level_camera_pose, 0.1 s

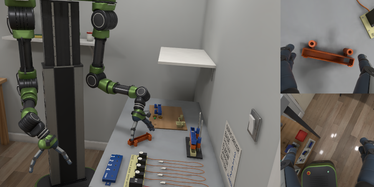R -381 747 1024, 21 87 -45, -90 0 -43, 126, tips 0 -88 137, 12 87 139, -12 87 139. L 52 712 1322, 25 94 -23, -66 -1 -75, 126, tips 0 88 138, 12 -87 138, -12 -87 139. Base. Camera 1556, 2 33 94, 100 -5 0
R405687506521587455410500457126t500500500i500500500m500500500 L513678580525594477434499425126t500500500i500500500m500500500 B500500500

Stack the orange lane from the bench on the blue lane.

Rm500500499 L513684581525594477434499425126
